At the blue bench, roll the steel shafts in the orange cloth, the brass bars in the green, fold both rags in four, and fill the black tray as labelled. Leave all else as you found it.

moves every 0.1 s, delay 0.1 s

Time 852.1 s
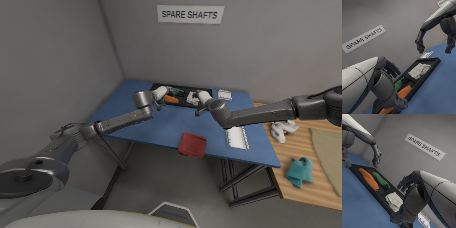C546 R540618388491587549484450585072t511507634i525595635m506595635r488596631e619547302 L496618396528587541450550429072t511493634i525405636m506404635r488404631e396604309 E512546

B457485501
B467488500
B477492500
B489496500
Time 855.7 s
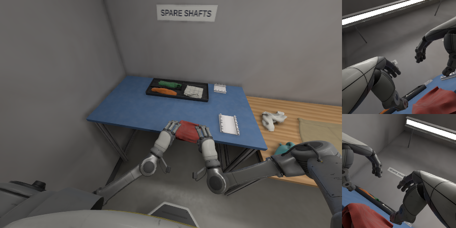C546 R537634337486542590493409541072t511507634i525595635m506595635r488596631e621596287 L508634342546542578478591464072t511493634i525405636m506404635r488404631e405641250 E512546

R492541487505500501500e485539478 L509541483504501497500
R495541493e484529485 L507541490502501498500
R497537498501500500500e485520492 L503537496
R499528500 L501529500
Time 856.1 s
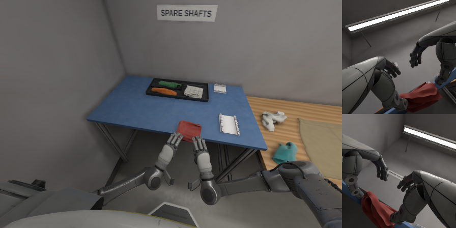C546 R533652331486534593495406534072t511507634i525595635m506595635r488596631e613614278 L512652335549534580483594471072t511493634i525405636m506404635r488404631e406640256 E512546

R499519500 L500520501500500501500
R500510499 L500511499
hold
L500500499
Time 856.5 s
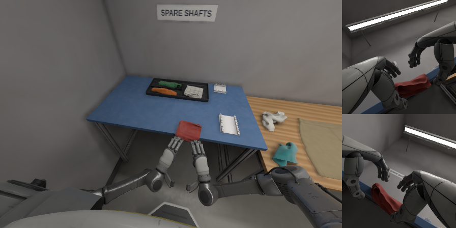C546 R533659331486534593495406534072t511507634i525595635m506595635r488596631e611616276 L513659335549534580482594471072t511493634i525405636m506404635r488404631e407640257 E512546

R500499499
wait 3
L499499499
hold
L499500500
